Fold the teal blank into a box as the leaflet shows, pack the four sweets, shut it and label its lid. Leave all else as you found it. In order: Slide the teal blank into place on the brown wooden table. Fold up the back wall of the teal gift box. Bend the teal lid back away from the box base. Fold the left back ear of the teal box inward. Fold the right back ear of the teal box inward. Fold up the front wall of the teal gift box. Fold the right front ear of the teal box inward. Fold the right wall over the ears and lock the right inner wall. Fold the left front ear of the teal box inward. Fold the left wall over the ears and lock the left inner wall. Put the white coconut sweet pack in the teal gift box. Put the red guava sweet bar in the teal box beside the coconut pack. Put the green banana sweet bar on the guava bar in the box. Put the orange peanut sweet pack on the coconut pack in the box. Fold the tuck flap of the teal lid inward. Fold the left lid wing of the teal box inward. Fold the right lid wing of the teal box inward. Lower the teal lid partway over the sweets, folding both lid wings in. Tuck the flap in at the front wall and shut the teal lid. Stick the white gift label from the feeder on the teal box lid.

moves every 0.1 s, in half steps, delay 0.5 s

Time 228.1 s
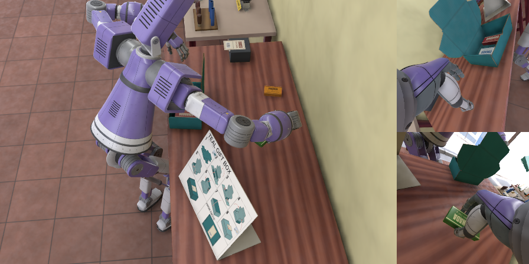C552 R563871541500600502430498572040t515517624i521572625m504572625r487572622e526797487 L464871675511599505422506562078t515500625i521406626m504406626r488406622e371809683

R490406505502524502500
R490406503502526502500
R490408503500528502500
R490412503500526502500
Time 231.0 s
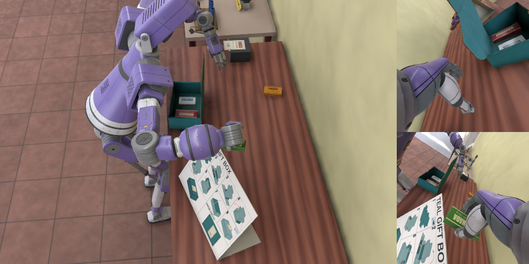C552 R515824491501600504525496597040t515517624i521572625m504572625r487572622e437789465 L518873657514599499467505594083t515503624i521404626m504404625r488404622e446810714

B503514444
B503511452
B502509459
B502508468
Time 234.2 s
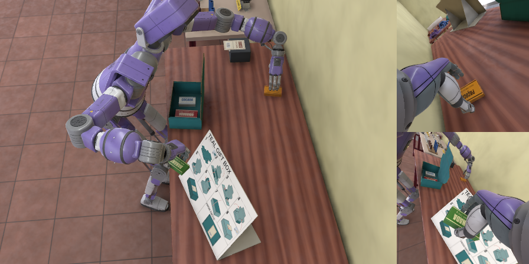C552 R468824475502600503564496576040t515517624i521572625m504572625r487572622e390788483 L584888635500600498513502599077t515499624i521407626m504407625r488406622e523823673

Lt500496500i500504500m500505500r500504500
Lt500496500i500504500m500505500r500504500
Lt500496500i500504500m500499500r500505500
Lt500496500i500504500m500498500r500505500
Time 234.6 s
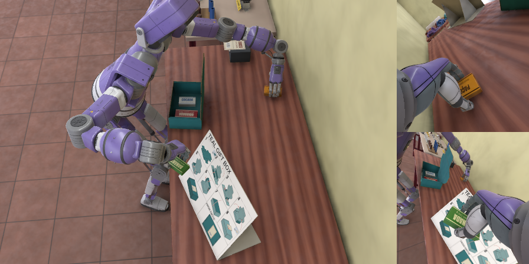C552 R468824475502600503564496576040t515517624i521572625m504572625r487572622e390788483 L585898634500600498514502599066t515494624i521412626m504413625r488411622e524827665

Lt500496500i500505500r500505500
Lt500496500i500505500r500505500
Lt500499500i500501500m500501500
Lt500492499i500503499m500503499r500501499
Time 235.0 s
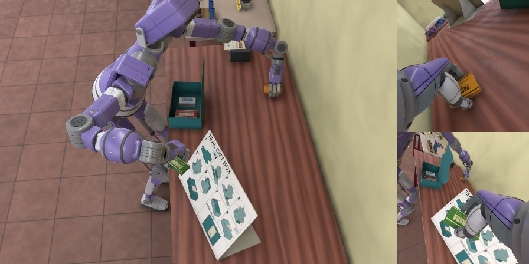C552 R468824475502600503564496576040t515517624i521572625m504572625r487572622e390788483 L585898634500600498514502599057t515490624i521417626m504419626r488416622e524827665

Lt501486498i500505499m500504499r500502499
L500494500t501484498i500507499m500504499
L500482500t500485498i500509499m500504500r500502500
L500460500i500510499m500504500
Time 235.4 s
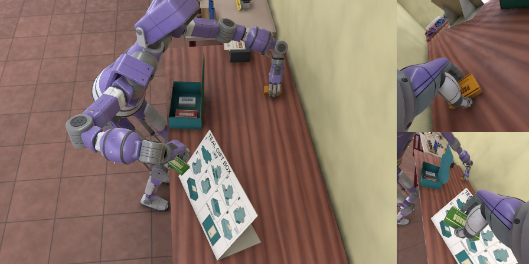C552 R468824475502600503564496576040t515517624i521572625m504572625r487572622e390788483 L585898634500600498514502599054t515488625i521420626m504417625r488421622e524827666

L500428500
L500424500e499458540
L500454500
hold
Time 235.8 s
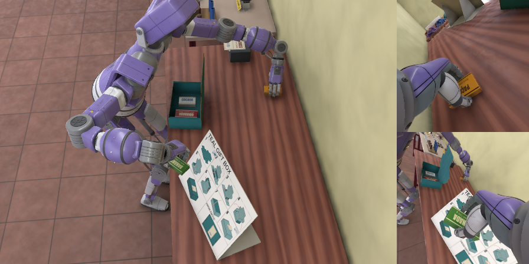C552 R468824475502600503564496576040t515517624i521572625m504572625r487572622e390788483 L585897634500600498514502599050t516485624i521420625m504420625r487421622e524826667

L500500500
hold
B498500501
B491499504
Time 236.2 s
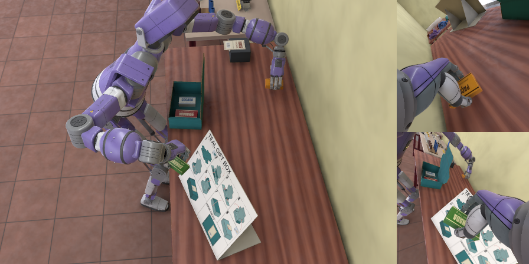C552 R468824475502600503564496576040t515517624i521572625m504572625r487572622e390789483 L585884634500600498514502599050t515485624i521420625m504420625r487421622e523820674

B481498508
B469498512
B458497516
B450496520
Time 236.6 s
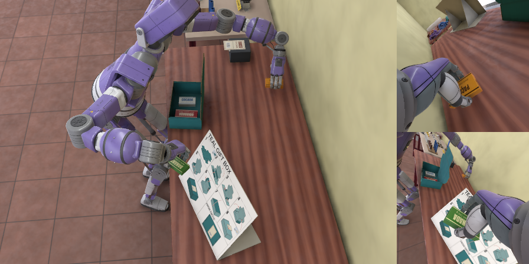C552 R468824475502600503564496576040t515517624i521572625m504572625r487572622e390789483 L585884634500600498514502599050t515485624i521420625m504420625r487421622e523820674

B443495523
B438494525
B433493527
B431493528
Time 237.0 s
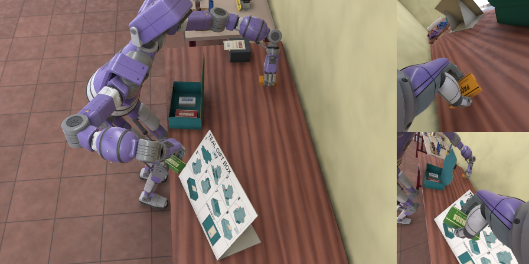C552 R461824479502600504562496579040t515517624i521572625m504572625r487572622e382789485 L572884641500600498511502599050t515485624i521420625m504420625r487421622e509820680

B432494527
B435494526
B438494525
B445495523
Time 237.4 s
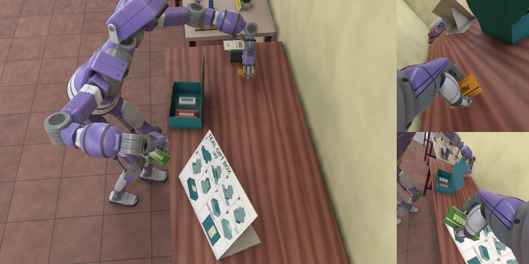C552 R444824487501600504556496583040t515517624i521572625m504572625r487572622e365789486 L543884657500600498503502600050t515485624i521420625m504420625r487421622e477820690

B452496520
Lt499486498 B460496516
B470497512
B481499508
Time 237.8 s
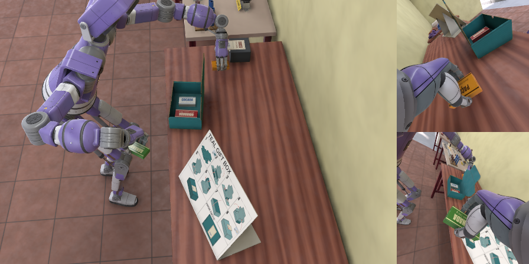C552 R425824494501600504549496587040t515517624i521572625m504572625r487572622e346789487 L510884671500600498495502600050t515485624i521421625m504420625r487421622e442820699

Rt499515498i498491498m501496499r500497499 B492500503
hold
hold
hold
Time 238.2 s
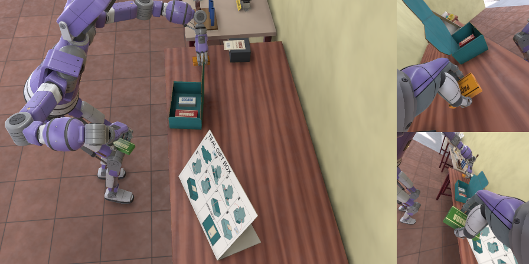C552 R414824497501600504545496589040t515517624i521572625m504572625r487572622e337789487 L491884678501600498491502600050t515485624i521421625m504420625r487420622e424820703

hold
hold
hold
hold
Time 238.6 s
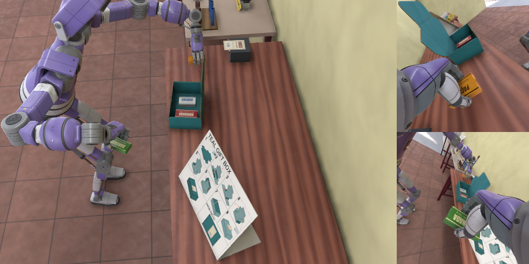C552 R412824498501600504544496590040t515517624i520572625m505572625r487571621e333789487 L487884680500600498490502599050t515485624i521421625m504420625r487420622e417820704

L483488462
L466476423
L460468406500502500500
L464464407500504498500e488482519
L468462403500508498500e499480506
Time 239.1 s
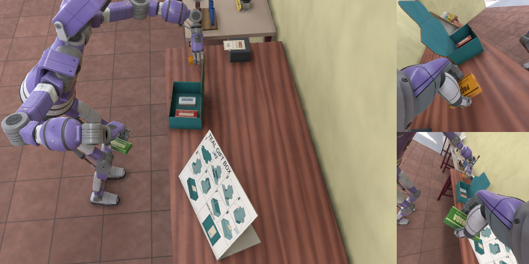C552 R412824498501600504544496590040t515517624i520572625m505572625r487571621e334789487 L487884679500600498490502599050t515485624i521421625m504420625r487420622e418820704

L472464405500510498500e513484491
L478466402502512500500e524488476
L485470398502512500500e529492466
Rt500516498i501492499 L489480397500512500500e536496455
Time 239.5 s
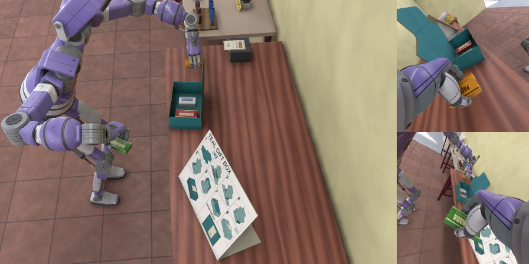C552 R412824498501600504544496590040t515517624i520572625m505572625r487571621e334789487 L481879664500600499491502600050t514485624i521421625m504420625r487420622e413817710

L493488397498510500500e536498449
L494498405498508502500e535504447
L497510419498506504500e531510446
L501532446e520518460
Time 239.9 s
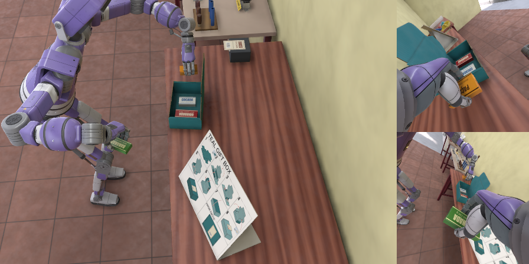C552 R412824498501600504544496590040t515517624i520572625m505572625r487571621e334789487 L476872644502600500498500600050t514485624i521421625m504420625r487420622e418814706

L505554470e509528471
L507580489498500500500e502542474
L509590493e498546472
L504574494
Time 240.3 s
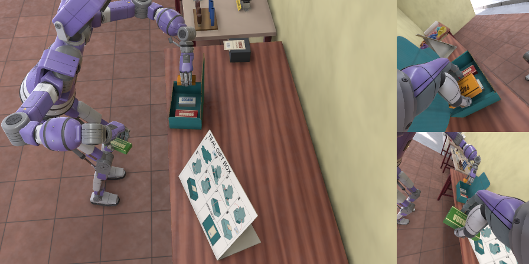C552 R412824498501600504544496590040t515517625i521572625m505572625r487572621e334789487 L474870623501600499505501600050t514485624i521421625m504420625r487420622e425815695

L500544498
L500520500t501486498m500504499r501503500
hold
hold
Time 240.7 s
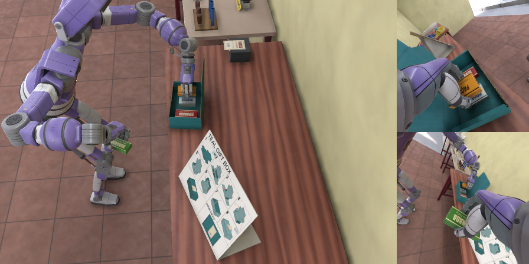C552 R412824498501600504544496590040t515517625i521572626m505572625r487572621e334789487 L475881617500600498506502600050t514485624i521421625m504420625r487420622e426820690

hold
R521514534500494500500 Lt500493500i500504500m500502500r500501500
R542530570500490500500 Lt499500500i499500500m500500501r500499500
R555538587500488500500 Lt500501500i500499500m500499500
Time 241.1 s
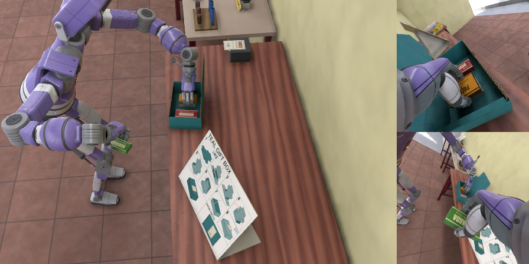C552 R412824498501600504544496590040t515517625i521572626m505572625r487572621e334789487 L475892616500600498506502600050t515485624i521421625m504420625r488421622e426826686

R555536585498488500500 L500496502t500501500i500498500m500498500r500498500
R551536583498490500500 L498476502t500501500i500498500m500497500r500497500
R549536582500490498500 L498454502t500502500i500497500m500497500r500497500
R551536585500490498500t501516497 L498438504t500508500i500493500m500493500r500492500
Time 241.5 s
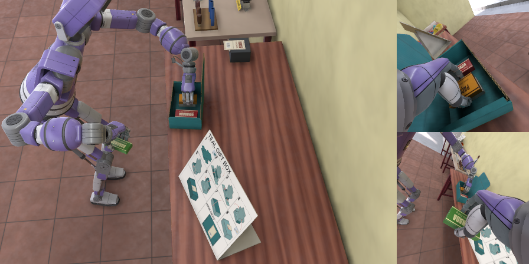C552 R415826502501600504542496591040t515517625i521572626m505572625r487572621e337790486 L475892616500600498506502600051t515486624i521420625m504420625r488421622e426826686

R551536583500490498500 L495432508t500507500e502462520
R553536585500490498500 L495426508e502458522
R551536585500492500500 L495430512
R551536583500492500500 L493446540498492502500
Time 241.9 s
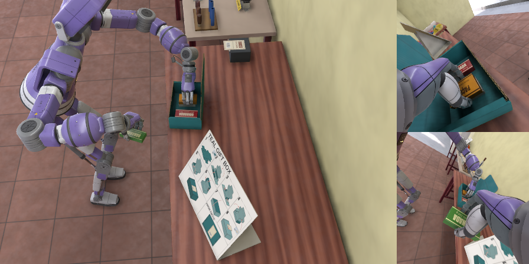C552 R426834520500600503534497594040t515517625i521572626m505572625r487572621e351796483 L475889616500600498506502600055t515488624i520418625m504418625r488418622e426824688

R551536583500490498500e582536527 L494456570496484504500
R551538585498490498500 L493464586496482504500
R549538582498492498500 L491466586496484504500
R549540582500492498500 L489468585496482504500e453482562
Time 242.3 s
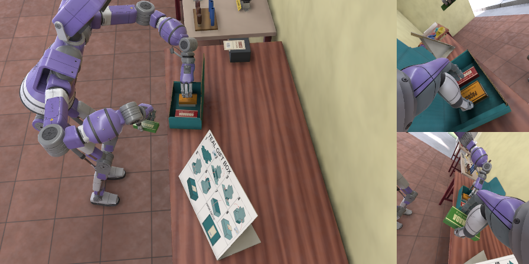C552 R436841536501600503528497596040t515517625i521572626m505572625r487571621e364804484 L475876618500600498506502600068t515495624i521412625m504412625r488411622e426818692

R551540581500492498500 L489474585498480504500e451480558
R553540581500490500500 L495484580498478502500e454486548
R551542581500490500500 L500496566500478500500
R551542579500492498500 L503502538500486500500
